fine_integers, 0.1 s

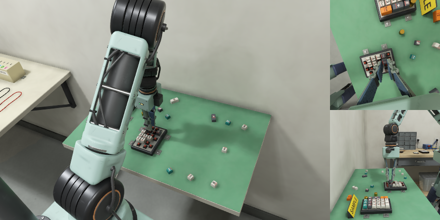R 447 193 69, 0 11 -99, 99 12 1, 16. Base. Camera -105 -338 847, 57 46 -69, 55 -83 -10
44667,19262,6871,-20305,-22993,-1184,1620,0,0,0

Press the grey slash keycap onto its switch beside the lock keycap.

44671,19212,6221,-20324,-22969,-1181,1350,0,-14,0
